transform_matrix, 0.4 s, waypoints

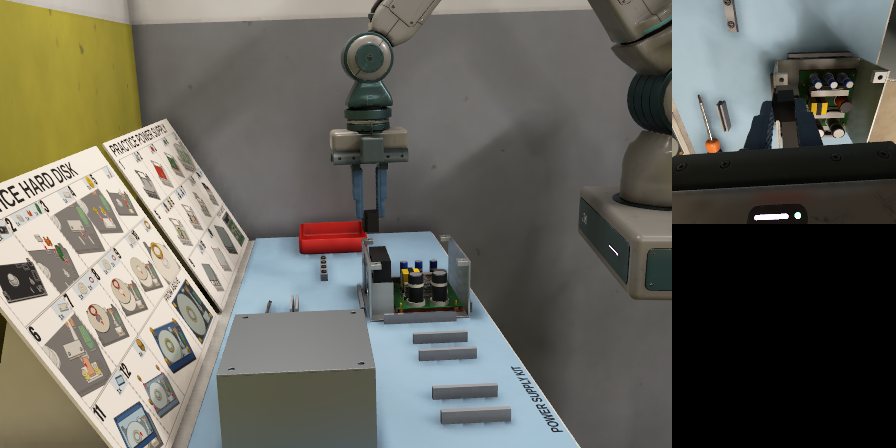R 521 105 147, 0 0 -100, -97 -24 0, 21. Base. Camera 422 1097 369, 15 -96 -24, -99 -14 -3
matrix: 0.236 -0.972 0.000 0.521 -0.972 -0.236 0.000 0.105 0.000 0.000 -1.000 0.147; gripper: 0.021
base: 0.000 0.000 0.000

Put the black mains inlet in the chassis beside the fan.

matrix: 0.176 -0.984 0.000 0.525 -0.984 -0.176 0.000 0.107 0.001 0.000 -1.000 0.133; gripper: 0.000
